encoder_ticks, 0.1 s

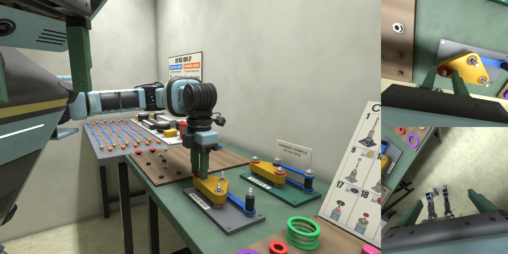R joints 161 39 -83 106 -52 109 -104, 398 -169 311, 0 0 -100, 0 -100 0, 110. L joints 125 44 -85 103 92 -95 93, 524 214 57, 0 0 -100, 56 -83 0, 36. Torso joints 287. Base. Camera 558 -380 317, -9 97 -22, 100 9 -1
3883,2491,1106,3254,1453,3288,860,110,3473,2550,1079,3225,3092,967,3108,36,287,0,0,2048

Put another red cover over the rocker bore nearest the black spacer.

3883,2491,1106,3254,1453,3288,861,110,3476,2549,1082,3224,3096,962,3108,42,287,0,0,2048
